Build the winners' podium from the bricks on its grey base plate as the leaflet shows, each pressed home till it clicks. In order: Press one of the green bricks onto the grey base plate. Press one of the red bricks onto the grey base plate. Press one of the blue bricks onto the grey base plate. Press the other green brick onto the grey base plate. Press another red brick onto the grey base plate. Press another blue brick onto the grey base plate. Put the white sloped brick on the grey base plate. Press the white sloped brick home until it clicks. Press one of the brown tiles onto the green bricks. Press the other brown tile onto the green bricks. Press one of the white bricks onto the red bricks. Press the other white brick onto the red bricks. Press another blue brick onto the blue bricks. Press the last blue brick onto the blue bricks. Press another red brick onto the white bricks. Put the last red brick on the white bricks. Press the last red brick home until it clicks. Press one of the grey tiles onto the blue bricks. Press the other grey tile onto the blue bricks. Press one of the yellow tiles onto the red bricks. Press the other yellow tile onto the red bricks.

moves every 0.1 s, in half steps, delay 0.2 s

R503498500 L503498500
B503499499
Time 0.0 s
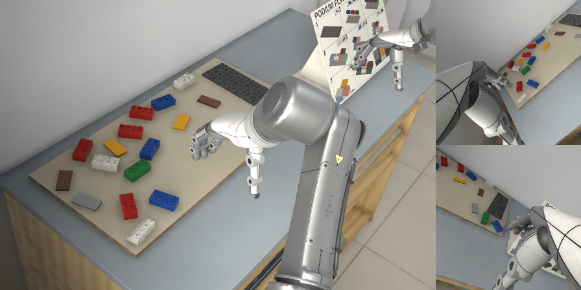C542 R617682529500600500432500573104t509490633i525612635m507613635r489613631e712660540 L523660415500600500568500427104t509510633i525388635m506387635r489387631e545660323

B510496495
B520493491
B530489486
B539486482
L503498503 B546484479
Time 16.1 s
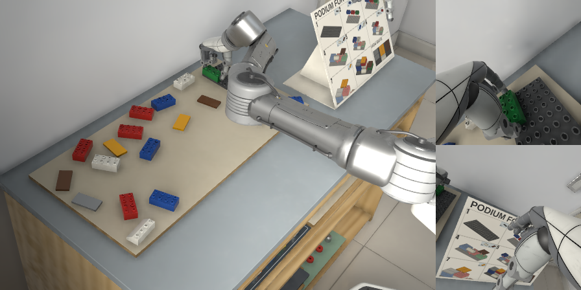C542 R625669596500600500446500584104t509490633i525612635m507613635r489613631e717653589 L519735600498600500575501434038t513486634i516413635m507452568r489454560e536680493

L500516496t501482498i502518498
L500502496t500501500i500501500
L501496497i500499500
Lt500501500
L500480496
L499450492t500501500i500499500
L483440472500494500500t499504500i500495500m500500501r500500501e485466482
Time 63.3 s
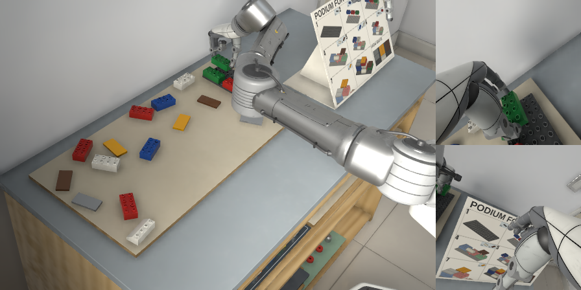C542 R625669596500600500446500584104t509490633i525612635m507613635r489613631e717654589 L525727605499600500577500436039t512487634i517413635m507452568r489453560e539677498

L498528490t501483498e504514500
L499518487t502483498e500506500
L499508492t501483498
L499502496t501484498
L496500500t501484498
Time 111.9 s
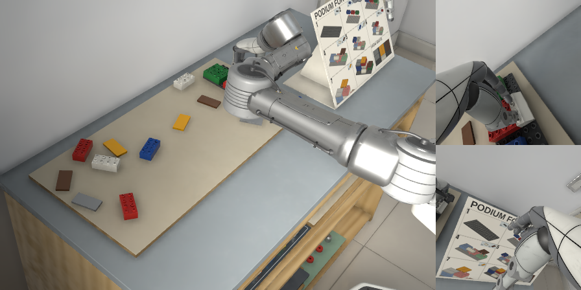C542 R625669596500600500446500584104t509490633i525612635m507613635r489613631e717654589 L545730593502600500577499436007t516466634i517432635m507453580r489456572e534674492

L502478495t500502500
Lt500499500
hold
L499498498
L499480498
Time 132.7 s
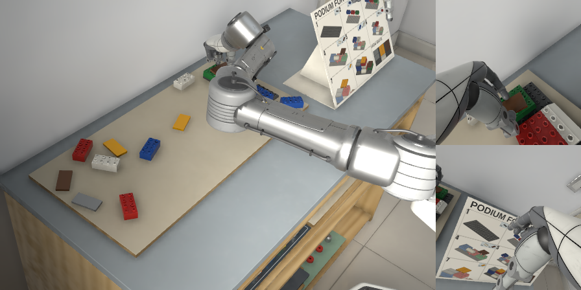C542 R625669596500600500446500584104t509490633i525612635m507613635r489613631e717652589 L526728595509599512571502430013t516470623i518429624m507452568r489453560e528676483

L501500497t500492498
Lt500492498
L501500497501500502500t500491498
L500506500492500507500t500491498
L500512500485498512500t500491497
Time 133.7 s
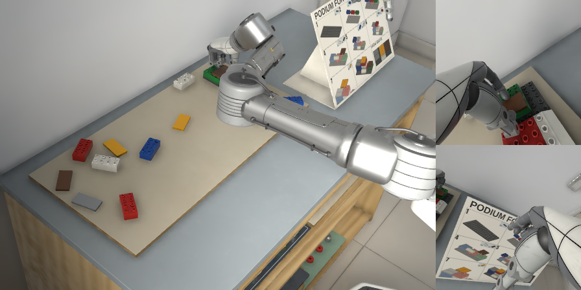C542 R625669596500600500446500584104t509490633i525612635m507613635r489613631e717652589 L526732597503600507577502436013t516470622i518429624m507452568r489453560e531676487

L501498502t500492498
L498498501t500492498
L497498497t500492497
Lt500491497
L502500495t500491497
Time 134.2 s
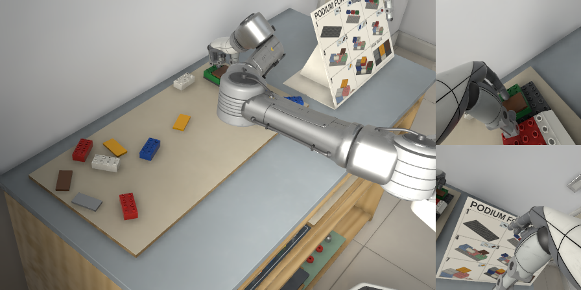C542 R625669596500600500446500584104t509490633i525612635m507613635r489613631e717652589 L526732597503600507577502436013t516470623i518429624m507452568r489453560e531677488

L503498497t500491497
Lt500492498
Lt500492498
Lt500492498
Lt500494498i501507498
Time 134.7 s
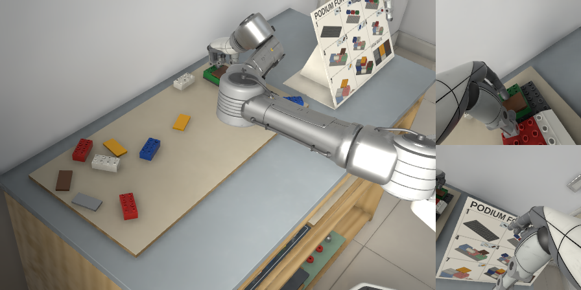C542 R625669596500600500446500584104t509490633i525612635m507613635r489613631e717652589 L526732597503600507577502436013t516470622i518429624m507452568r489453560e531677487

Lt500498499i500502499
L501496497t500501500i500499500
hold
L501494497t500502500i500499500
L501486497t500503500i500497500m500501503r500501503
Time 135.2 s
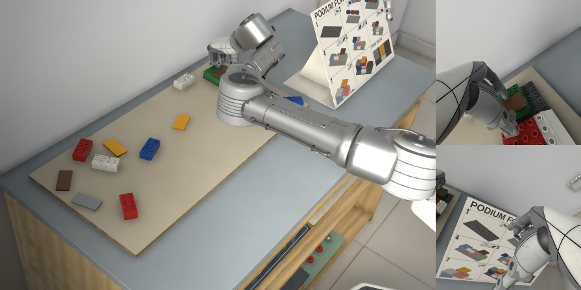C542 R625669596500600500446500584104t509490633i525612635m507613635r489613631e717652589 L526732597503600507577502436014t516470622i518429624m507452568r489453560e531676487

L501480497t500503500m500501506r500501505
L499484498m500500506r500501506
Lm500500507r500501506
Lm500500506r500501505
L501498497m500501505r500502504
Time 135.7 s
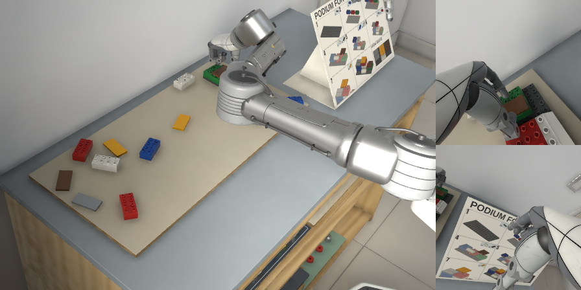C542 R625669596500600500446500584104t509490633i525612635m507613635r489613631e717652589 L526729597503600507577502436018t516473622i518425624m507452575r489454567e531675487

L501498497498500501500t500498500i500502500r500502503
L497500499493500503500t501495500i500505500
L494502500487502505500t502491500i501509500
Lt501495500i501505500
Lt501495500i501505500
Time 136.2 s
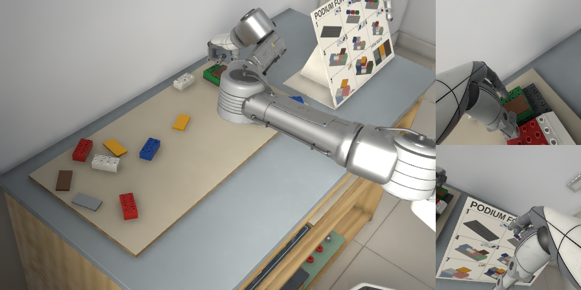C542 R625669596500600500446500584104t509490633i525612635m507613635r489613631e717652589 L525729597501600501576500436011t516469622i518430624m507453580r489457571e533674490

Lt500498499i500502499
Lt501492498i501508497m500500498r500499498
L499504498t500498500i500502500m500500501r500499500
L499512498t500496499i500504499m500499500r500500499
L501520497t500502501i500498501m500499502r500501501
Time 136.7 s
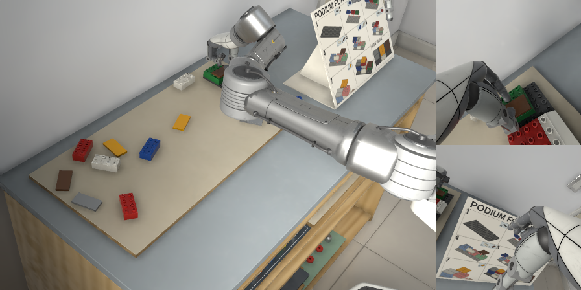C542 R625669596500600500446500584104t509490633i525612635m507613635r489613631e717652589 L525730597500600500576500435000t518461621i519438622m507454579r489456570e533674490

L501524497i500499501
L501526497m500500501r500500501
L501536497t500500501i500499501
L501536497t500497500i500502500m500500497r500499498
Lt500494499i500505499r500500497
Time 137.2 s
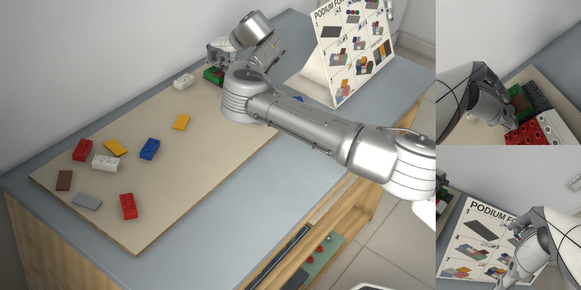C542 R625669595500600500446500584104t509490633i525612635m507613635r489613631e717652589 L525733597500600502576501435000t518461620i520438621m507453580r489457571e533677490

Lt501490498i501509498m500500496r500500497
Lt500491498i501507498m500500497r500500497
L501522497t500494499i501503499r500500497
L501498497t499501501i500497501r500500499
L498472494t497513504i497485504m500500502r500500503e498480501
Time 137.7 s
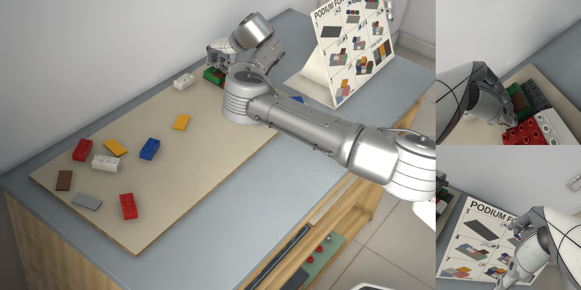C542 R625669596500600500446500584104t509490633i525612635m507613635r489613631e717653589 L525734597500600501576501435000t519457618i520444619m507453576r489456567e534677490

L486456480498496501500t496521504i496478504m500501504r500500505e489470489
L473452457501492502500t497519503i497481503e477474472
L453468432500488500500m500500502e466486449
L432486412500484500500m500499502e457490433
L423496403500482500500t500502500e456490425
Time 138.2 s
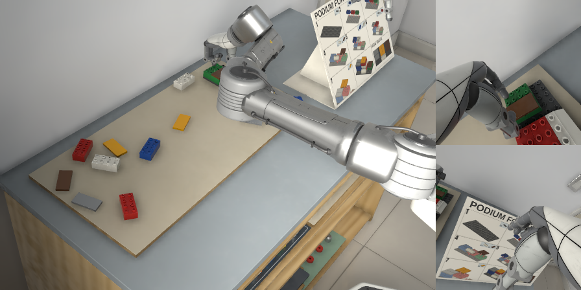C542 R625669596500600500446500584104t509490633i525612635m507613635r489613631e718652589 L519726589500600501580500440023t515477622i517421623m507454579r489456571e528672483

L422500401497482499500
L424498401497482499500
L424498401500482500500
L424498401500482500500
L424500401497482499500e481488428
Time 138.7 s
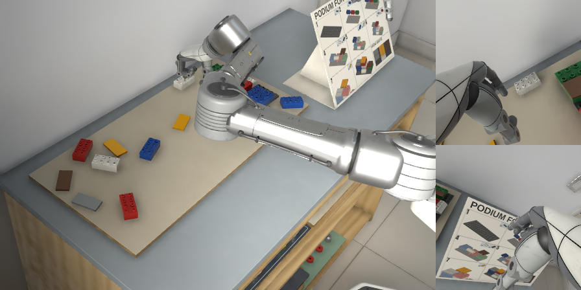C542 R625669596500600500446500584104t509490633i525612635m507613635r489613631e717652589 L498725563500600501589501454026t515478622i517421623m507453581r489456571e517670460

L424500402497482499500e485486431
L424498402500482500500e488490430
Re498502501 L424498402500482500500e492488434
L424498402498482501500e496490438
L426498400498482501500e499488441
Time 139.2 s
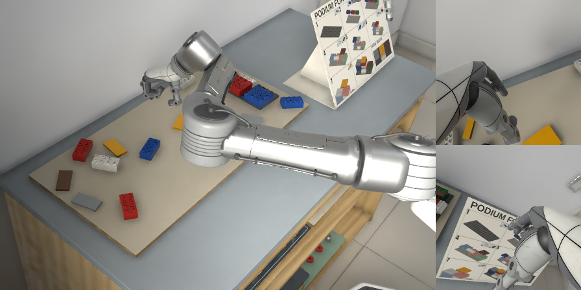C542 R624669596500600500446500584104t509490633i525612635m507613635r489613631e718652589 L477725537500600501595500469026t515478622i517421623m507453581r489456571e513666439

L424496401500482500500
L424496402500482500500
L427498404500482500500
L427498404500480500500
L427498404498480501500e505488468
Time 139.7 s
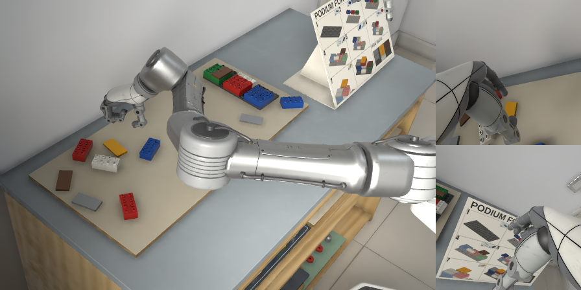C542 R624669596500600500446500584104t509490633i525612635m507613635r489613631e717652589 L458726513500600500599500484026t515479622i517421623m507453581r489456571e513663422

L428498405499482503500
L432498410501484502500
L443502423500486500500
L455504438498488501500
L468510454499492503500
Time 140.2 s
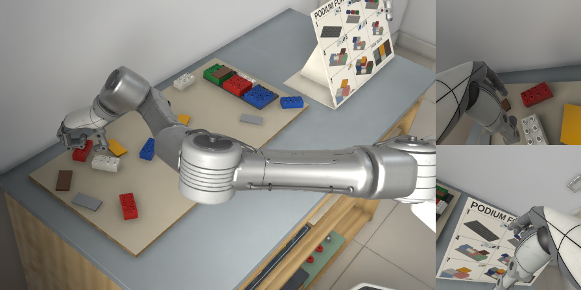C542 R624669596500600500446500584104t509490633i525612635m507613635r489613631e717652589 L437726488501600501600499501026t515479622i517421623m507453581r489456571e514661413

L478512470501494502500
L489508483
L500502494
hold
hold
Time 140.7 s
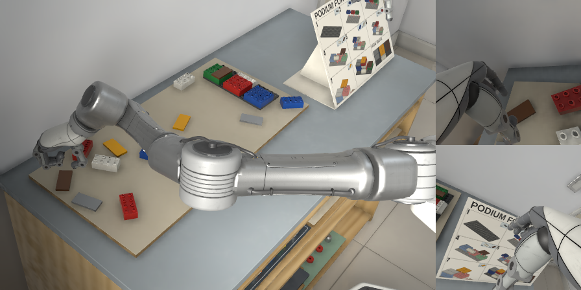C542 R624669596500600500446500584104t509490633i525612635m507613635r489613631e717652589 L430729478501600500600499507026t515479622i517421623m507453581r489456571e515662412

hold
hold
L503496501
hold
L504496500
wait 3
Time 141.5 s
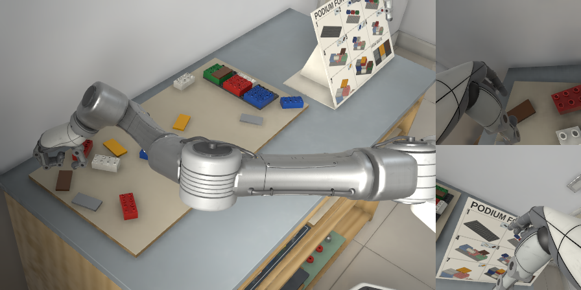C542 R624669596500600500446500584104t509490633i525612635m507613635r489613631e717652589 L431729479500600500600500507026t515479622i517421623m507453581r489456571e515662412

L503526501500498500500
L503552501
L502550499
L504532499
L504514499
hold
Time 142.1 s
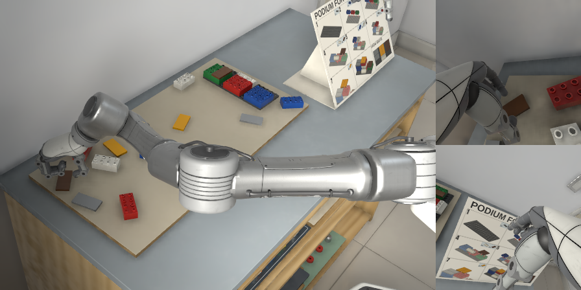C542 R624669596500600500446500584104t509490633i525612635m507613635r489613631e717652589 L431739479501600500600499508026t515479622i517421623m507453581r489456571e514667414

hold
hold
Lt500496500i500503500
Lt501495500i500505500
Lt501495500
Lt501495500i501505500
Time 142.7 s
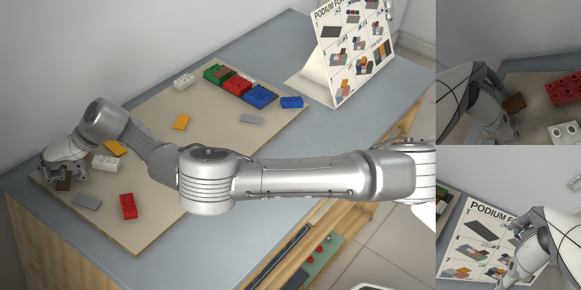C542 R624669596500600500446500584104t509490633i525612635m507613635r489613631e717652589 L431740479500600500600499508020t515475622i517424623m507453581r489456571e514667414

Lt501495500i501505500
Lt501495500i501505500
Lt501495500i500505500
Lt500499500i500501500
Lt500496498i500504498m500500498r500500499
Lt501495498m500500496r500500497
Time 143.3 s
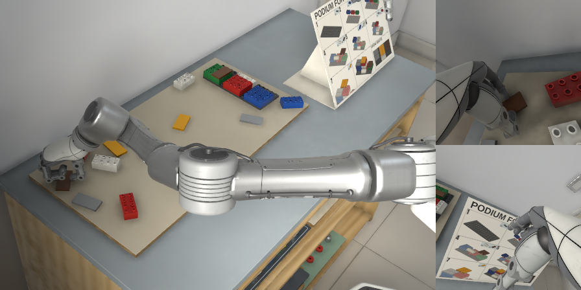C542 R624669596500600500446500584104t509490633i525612635m507613635r489613631e717652589 L431739479500600500600500508013t516470623i518429624m507453581r489456571e514667414

L504494499t500495498
L504486499t501493498i501506498m500500497r500500497
L503476501t501492498m500500497r500500497
L503466503500502500500t500492498i501507498m500500497r500500497
L511460511501506502500t500491498i501508497m500500497r500500497
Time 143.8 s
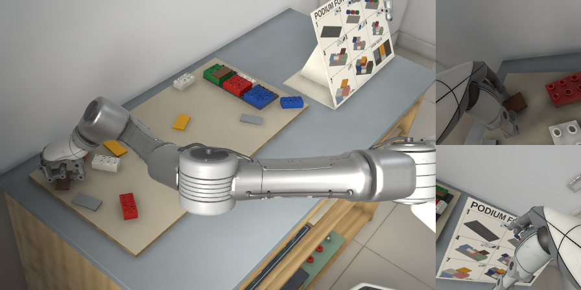C542 R624669596500600500446500584104t509490633i525612635m507613635r489613631e717652589 L431737479500600500600500508013t516470622i518429623m507453576r489456567e514666413

L519454523501508502500t500492498m500500497r500499497
L533456543502510499500
L552464568502514499500t500492498m500500497r500499497
L565476587504516500500
L570486595504516500500t500492498m500500497r500499498e494506534
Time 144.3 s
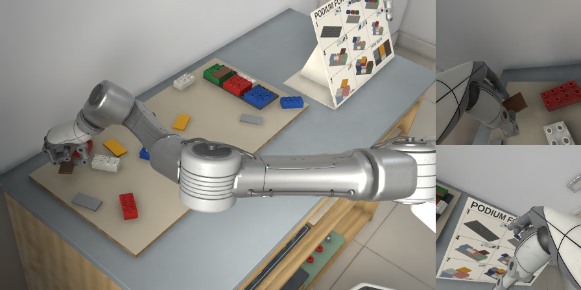C542 R624669596500600500446500584104t509490633i525612635m507613635r489613631e717652589 L438727488500600502600500499013t516470622i518429624m507453571r489455563e514662413

L573496596504516499500e493510543
L572498599504518499500t500492498m500499498r500498499e493512550
L572498599504518499500t500492498e493514556
L574496598504518499500t500492498e495516555
L574496600504518500500t500492497e497518559
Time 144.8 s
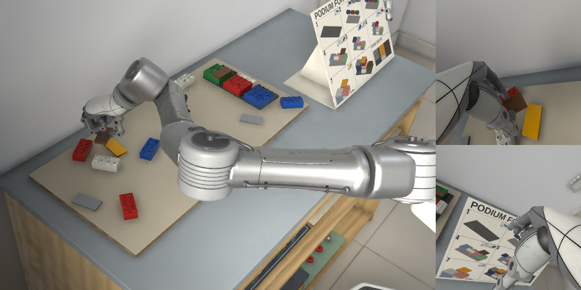C542 R624669596500600500446500584104t509490633i525612635m507613635r489613631e717652589 L454726512500600505599500485013t516470623i518429624m507452568r489453560e513664424

L574498598504516500500t500492497e499518565
L574498598504516499500t500492497
L572498599506518498500t500492498
L572498599506518498500t500492498
L574496598504518499500t500492498
